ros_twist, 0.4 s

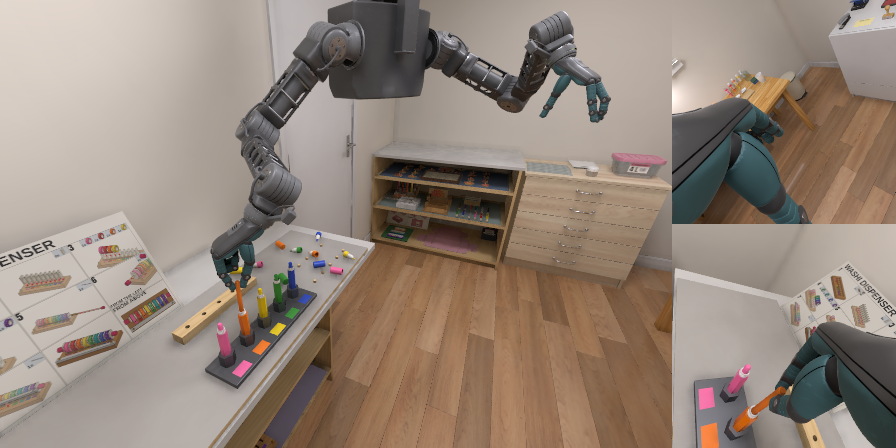R 343 -683 186, 3 -5 -100, -18 -98 4, 0, tips 16 36 125, 17 56 126, 6 44 67, -10 41 59. L 543 168 477, 0 0 -100, -100 0 0, 96, tips 15 12 123, 21 -106 124, 4 -106 125, -13 -107 122. Base. Camera 893 -798 570, -75 50 -43, 56 83 -1

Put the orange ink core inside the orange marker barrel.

right_twist: {linear: {x: 0.000, y: 0.000, z: -0.115}, angular: {x: -0.03, y: 0.02, z: -0.02}}
right_gripper: {position: 0.001}
right_thumb: {thumb_x: 0.000, thumb_y: 0.000, thumb_z: 0.000}
right_index: {index_x: 0.000, index_y: 0.000, index_z: 0.000}
right_middle: {middle_x: 0.000, middle_y: 0.000, middle_z: 0.000}
right_ring: {ring_x: 0.000, ring_y: 0.000, ring_z: 0.000}
left_twist: {linear: {x: 0.000, y: 0.000, z: 0.000}, angular: {x: 0.00, y: 0.00, z: 0.00}}
left_gripper: {position: 0.096}
left_thumb: {thumb_x: 0.000, thumb_y: 0.000, thumb_z: 0.000}
left_index: {index_x: 0.000, index_y: 0.000, index_z: 0.000}
left_middle: {middle_x: 0.000, middle_y: 0.000, middle_z: 0.000}
left_ring: {ring_x: 0.000, ring_y: 0.000, ring_z: 0.000}
cmd_vel: {linear: {x: 0.000, y: 0.000}, angular: {z: 0.000}}
